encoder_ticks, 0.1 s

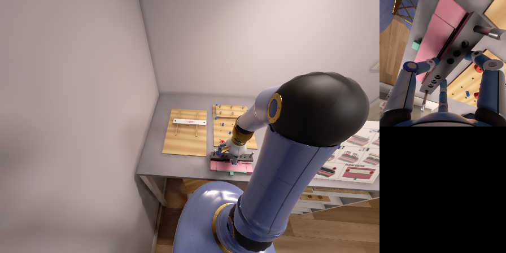R joints -11 11 -16 139 5 31 -10, 350 -19 56, -1 -1 -100, 100 3 -1, 64, tips 0 -16 146, 43 29 146, -43 27 147. Torso joints 595. Base. Head 5 52. Camera 16 157 703, 62 5 -78, 8 -100 0
1917,2175,1867,3632,2106,2398,1933,64,0,-16,146,43,29,146,-43,27,147,595,0,0,2048,2099,2636

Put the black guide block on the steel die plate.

1918,2175,1867,3632,2107,2397,1933,64,0,-17,146,44,29,146,-44,27,147,595,0,0,2048,2099,2635
